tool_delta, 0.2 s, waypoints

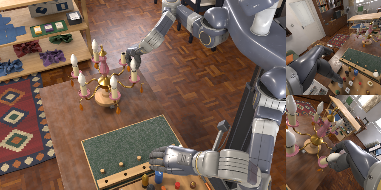R -42 971 1152, -1 100 0, -70 -1 72, 26, tips 15 27 124, 25 67 125, 6 68 125, -10 43 56, -22 42 51. L 93 785 498, -7 91 41, 97 16 -20, 96, tips 15 12 123, 21 -106 124, 4 -106 125, -13 -107 122, -28 -104 102. Base. Camera 1217, 0 72 70, 100 0 0

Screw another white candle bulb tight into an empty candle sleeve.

R499501500499499524488t500500500i500500500r500499500l501499501 L499500500 B500500500
